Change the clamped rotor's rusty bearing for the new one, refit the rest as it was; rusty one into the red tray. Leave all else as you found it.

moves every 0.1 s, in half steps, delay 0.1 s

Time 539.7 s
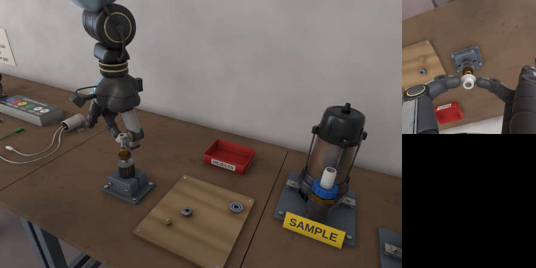C529 R449582392497600503433495574029t500471658i530616665m500524660r470616665e405416344

R546448455500526500500i500501499m500497499r500499500
R562468438500534500500r500499500
R569494431499540501500r500498501
R568522429499544501500
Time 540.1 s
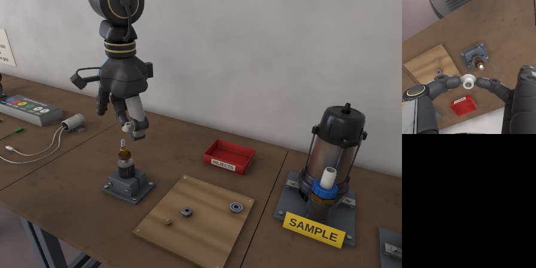C529 R460573382498600505451495587029t500471658i530614666m500524660r470612666e403414337

R566544434499548499500
R561560439499548499500e559526528
R550572448499546499500
R539584460499542499500
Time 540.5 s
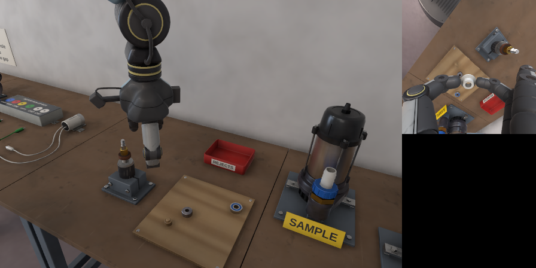C529 R474583368498600505484495599029t500471658i530613667m500524660r470611667e416420341

R530594468499538499500
R519590480500530497500
R510574490500522497500
R501552496501512499500
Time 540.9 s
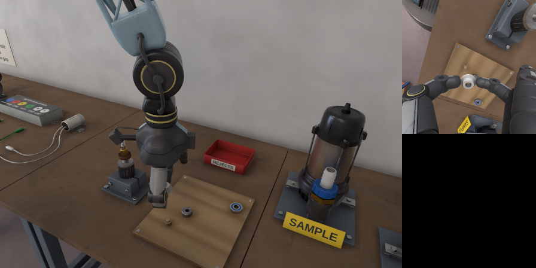C529 R480602362500600505510495599029t500471658i530613667m500524660r470611668e433429347

R500536500501506499500
R500522500
R499512501
R499508501
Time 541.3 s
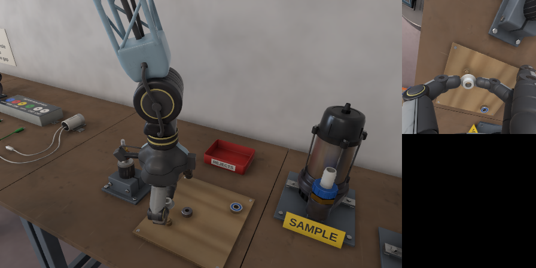C529 R480609361501600505515495599029t500471658i530613667m500524660r470611668e438433348

hold
hold
hold
hold
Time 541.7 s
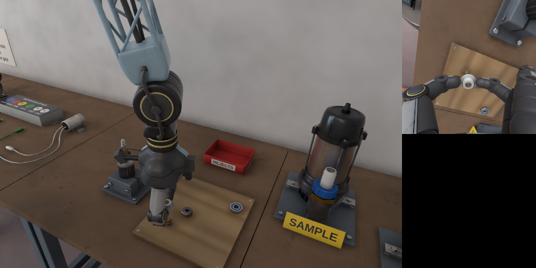C529 R480610361501600505515495599029t500471658i530613667m500524660r470611668e439433348

hold
R501508499
R503520497
R504532496
R503536497
